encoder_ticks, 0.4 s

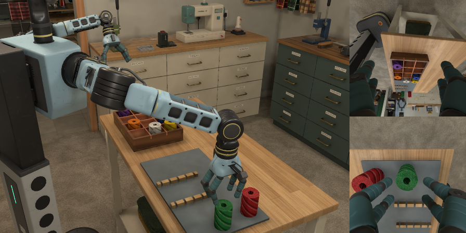R joints 65 122 -92 84 -74 68 -18, 165 -691 125, 0 0 -100, -92 38 0, 53, tips 18 -34 131, 19 35 131, -19 35 131, -19 -34 131. L joints 88 48 -79 71 -65 95 8, 533 234 250, -14 -46 -88, 95 -30 0, 112, tips 19 66 131, 19 -66 131, -19 -66 131, -19 66 131. Torso joints 732. Base. Camera -504 -1116 748, 66 61 -44, 67 -74 0
2787,3430,1004,3008,1210,2827,1842,53,18,-34,131,19,35,131,-19,35,131,-19,-34,131,3055,2598,1146,2852,1304,3133,2138,112,19,66,131,19,-66,131,-19,-66,131,-19,66,131,732,0,0,2048

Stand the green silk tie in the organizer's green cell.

2790,3405,966,2984,1218,2793,1838,57,18,-36,131,19,37,132,-19,36,131,-19,-36,131,3055,2597,1146,2851,1304,3133,2138,112,19,66,131,19,-66,131,-19,-66,131,-19,66,131,732,0,0,2048
